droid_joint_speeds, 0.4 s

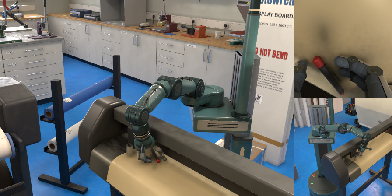R joints -41 -19 66 42 2 90 58, 348 436 7, -19 -25 -95, 98 1 -20, 44, tips 0 -61 122, 10 -5 114, -10 -1 118. Torso joints 727. Camera 305 1496 662, 5 -94 -35, -100 -6 1

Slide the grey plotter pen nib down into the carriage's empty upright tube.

[-0.04, 0.05, 0.04, -0.06, 0.03, 0.07, -0.02, 0.63, 0.000, 0.002, 0.001, 0.000, 0.000, 0.000, 0.000, 0.000, 0.000, 0.000]
